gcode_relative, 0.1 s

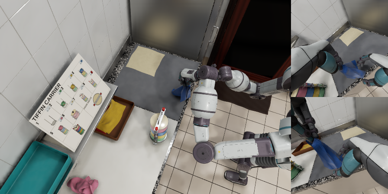R 675 -78 107, 31 68 -66, 90 -43 -1, 60, tips 21 18 154, 30 98 155, 6 98 155. L 719 -21 232, 1 0 -100, -98 20 -1, 0, tips 20 -48 153, 29 -64 155, 5 -62 155. Base. Camera 629 892 1519, 20 -47 -86, -92 -39 0

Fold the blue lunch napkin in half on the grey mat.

T1 G91 G1 X1.8 Y4.1 Z-6.5
